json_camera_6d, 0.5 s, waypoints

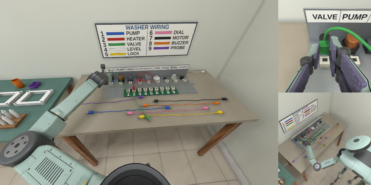R -233 -124 793, -6 -22 97, 100 -6 5, 17. Base. Head -5 42. Camera 554, 0 -74 -67
{"arm": {"position": [-0.233, -0.124, 0.793], "rotation": [-0.043, -0.973, -0.225, 0.997, -0.056, 0.052], "gripper": 0.017}, "base": [0.000, 0.000, 0.000], "head": [-0.087, 0.732]}

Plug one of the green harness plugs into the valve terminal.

{"arm": {"position": [-0.232, -0.110, 0.824], "rotation": [-0.036, -0.972, -0.234, 0.997, -0.050, 0.057], "gripper": 0.000}, "base": [0.000, 0.000, 0.000], "head": [-0.089, 0.732]}
